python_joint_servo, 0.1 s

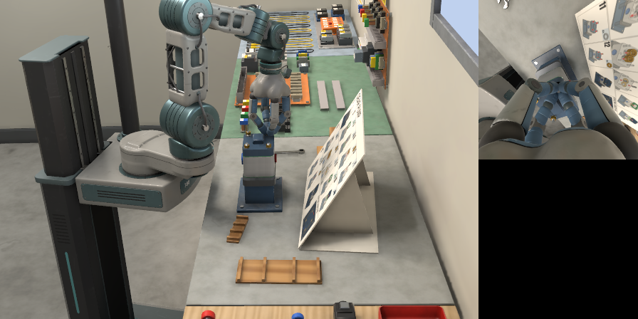R joints 20 -78 -4 123 1 66 117, 361 161 991, -4 -8 -100, 48 -87 5, 5, tips 0 -11 157, 13 0 158, 0 13 158, -12 0 158. Torso joints 584. Base. Camera 767 -1436 1713, -27 86 -44, 96 27 -5
arm.servo_j([0.356, -1.357, -0.070, 2.152, 0.023, 1.146, 2.049])
arm.gripper.move(0.005)
arm.move_thumb(0.000, -0.011, 0.157)
arm.move_index(0.013, 0.000, 0.158)
arm.move_middle(0.000, 0.013, 0.158)
arm.move_ring(-0.012, 0.000, 0.158)
torso.move(0.584)
base.move(0.000, 0.000, 0.000)

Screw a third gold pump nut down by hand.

arm.servo_j([0.319, -1.318, -0.091, 2.179, 0.028, 1.143, 2.558])
arm.gripper.move(0.000)
arm.move_thumb(0.000, -0.010, 0.157)
arm.move_index(0.009, 0.000, 0.156)
arm.move_middle(0.000, 0.008, 0.156)
arm.move_ring(-0.009, 0.000, 0.156)
